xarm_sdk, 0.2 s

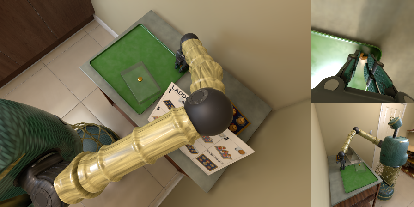R 829 -213 26, 2 0 -100, -16 -99 0, 22. Base. Camera 327 -379 930, 25 15 -96, 63 -78 4
arm.set_servo_cartesian([829.2, -213.1, 25.9, -179.8, -0.9, -9.2])
arm.set_gripper_position(163)
base.move(0.0, 0.0, 0.0)

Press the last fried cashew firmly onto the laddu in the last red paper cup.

arm.set_servo_cartesian([828.1, -214.0, 53.5, -179.8, -0.9, -9.2])
arm.set_gripper_position(120)
